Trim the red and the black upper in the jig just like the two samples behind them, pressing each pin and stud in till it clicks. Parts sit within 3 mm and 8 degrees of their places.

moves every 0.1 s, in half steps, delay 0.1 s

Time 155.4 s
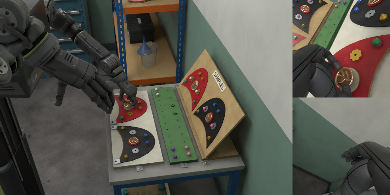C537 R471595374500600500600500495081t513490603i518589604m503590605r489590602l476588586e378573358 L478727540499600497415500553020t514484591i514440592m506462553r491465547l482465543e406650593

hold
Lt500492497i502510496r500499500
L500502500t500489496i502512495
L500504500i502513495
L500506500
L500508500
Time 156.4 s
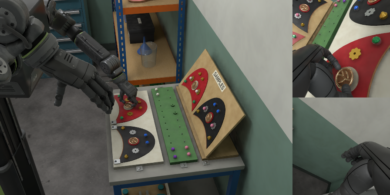C537 R471595374500600500600500495081t513490603i518589604m503590605r489590602l476588586e378573358 L478728540499600497415500553020t514484591i514440592m506462553r491464547l482465543e406651593

hold
L500504500
L500500500
hold
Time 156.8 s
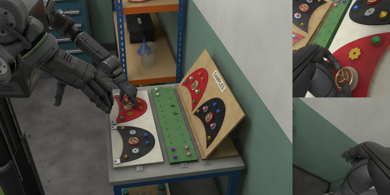C537 R470595374500600500600500495081t513490603i518589604m503590605r489590602l476588586e378573358 L478729540499600497415500553020t514484591i514440592m506462553r491464547l482465543e406651593

hold
hold
L500498500t500492497i502510496
Lt500497499i501504499
Lt500501500i500499500
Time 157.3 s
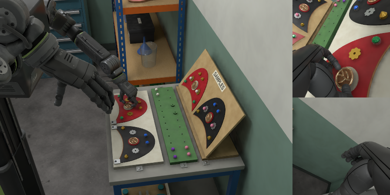C537 R471595374500600500600500495081t513490603i518589604m503590605r489590602l476588586e378573358 L478728540498600497415500553020t514484591i514440592m506462553r491464547l482465543e406651593

Lt500502500
Lt499503500i499497500
Lt499501500i499496500m500501503r500501502l500501502
L497498501m500501506r500501503l500501503
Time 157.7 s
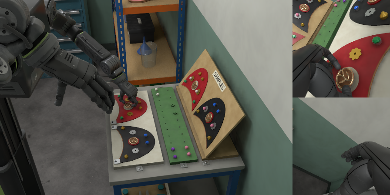C537 R471595374500600500600500495081t513490603i518589604m503590605r489590602l476588586e378573358 L479728540498600497415500553023t513486591i514437592m506463555r491465548l482466544e406651593

L497496501m500501506r500503504l501502503
L497494501m500500505r500501505l501501504
L499492502i500501500m500500503l500500503
L500492500m500500502r500499503l500500503
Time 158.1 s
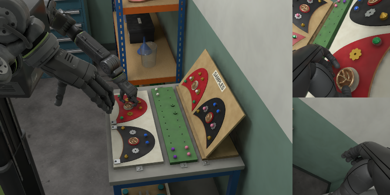C537 R471595374500600500600500495081t513490603i518589604m503590605r489590602l476588586e378573358 L478728540499600497415500553023t513485591i513436592m506464561r492466553l482467548e406650593

Lr500500502
Lm500500501
Li500500499
L497500501
hold
L497500501503500499500t501495499i501505500
L497502501505500498500t501495500
